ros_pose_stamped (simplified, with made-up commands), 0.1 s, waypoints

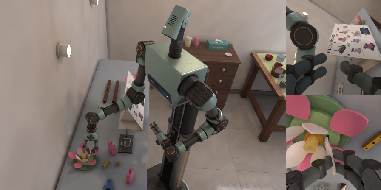R 515 -140 903, 24 30 -92, -89 46 -8, 0, tips 0 -7 144, 12 5 146, -12 5 146. L 140 14 1097, -15 -99 -8, -46 14 -88, 20, tips 0 19 145, 12 -18 147, -12 -18 146. Base. Camera 769 829 2192, -42 -65 -64, -86 51 5
right_pose: {position: {x: 0.5153, y: -0.1400, z: 0.9032}, orientation: {x: -0.518, y: 0.833, z: 0.064, w: 0.183}}
right_gripper: {position: 0.0000}
right_thumb: {thumb_x: 0.0000, thumb_y: -0.0075, thumb_z: 0.1441}
right_index: {index_x: 0.0115, index_y: 0.0048, index_z: 0.1459}
right_middle: {middle_x: -0.0115, middle_y: 0.0051, middle_z: 0.1459}
left_pose: {position: {x: 0.1403, y: 0.0138, z: 1.0972}, orientation: {x: 0.125, y: -0.724, z: 0.644, w: 0.213}}
left_gripper: {position: 0.0200}
left_thumb: {thumb_x: 0.0000, thumb_y: 0.0188, thumb_z: 0.1452}
left_index: {index_x: 0.0115, index_y: -0.0185, index_z: 0.1467}
left_middle: {middle_x: -0.0115, middle_y: -0.0181, middle_z: 0.1462}
base: {forward: 0.0000, left: 0.0000, turn_left: 0.000}

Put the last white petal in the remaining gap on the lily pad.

right_pose: {position: {x: 0.5151, y: -0.1401, z: 0.8931}, orientation: {x: -0.515, y: 0.834, z: 0.061, w: 0.187}}
right_gripper: {position: 0.0002}
right_thumb: {thumb_x: 0.0000, thumb_y: 0.0125, thumb_z: 0.1325}
right_index: {index_x: 0.0115, index_y: -0.0114, index_z: 0.1378}
right_middle: {middle_x: -0.0115, middle_y: -0.0113, middle_z: 0.1372}
left_pose: {position: {x: 0.1391, y: 0.0137, z: 1.0973}, orientation: {x: 0.125, y: -0.724, z: 0.644, w: 0.213}}
left_thumb: {thumb_x: 0.0000, thumb_y: 0.0182, thumb_z: 0.1451}
left_index: {index_x: 0.0115, index_y: -0.0184, index_z: 0.1467}
left_middle: {middle_x: -0.0115, middle_y: -0.0180, middle_z: 0.1463}
base: {forward: 0.0001, left: -0.0002, turn_left: 0.000}
